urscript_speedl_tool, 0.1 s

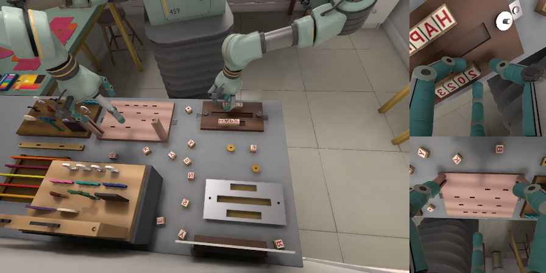R -319 427 340, 3 100 5, -83 0 56, 109, tips 0 -65 147, 53 31 147, -53 31 147. L 31 596 486, -17 99 1, -98 -17 8, 38, tips 0 27 146, 24 -14 147, -24 -14 147. Base. Camera 640, -6 87 49, 100 7 0

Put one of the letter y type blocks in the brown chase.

speedl(in_tool([0.016, -0.177, 0.158, 0.06, -0.11, -1.46]), a=5) # right
rq_move(91) # right
set_thumb([0.000, 0.030, 0.001]) # right
set_index([-0.031, -0.017, 0.001]) # right
set_middle([0.032, -0.017, 0.001]) # right
speedl(in_tool([-0.006, -0.065, -0.127, 0.08, 0.00, -0.37]), a=5) # left
rq_move(185) # left
set_thumb([0.000, 0.000, 0.000]) # left
set_index([0.000, 0.000, 0.000]) # left
set_middle([0.000, 0.000, 0.000]) # left
set_base([0.000, 0.000, 0.00])
